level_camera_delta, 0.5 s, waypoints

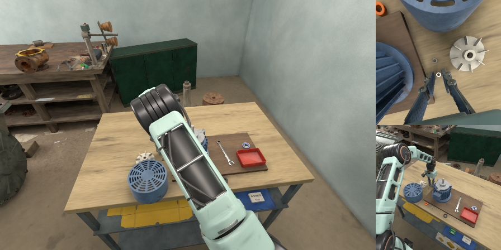R -131 689 602, 1 100 0, -99 1 -11, 23. Base. Head -7 40. Camera 710, 0 65 76, 100 0 0

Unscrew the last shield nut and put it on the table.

R499478500500500500541 B500500500 E500499
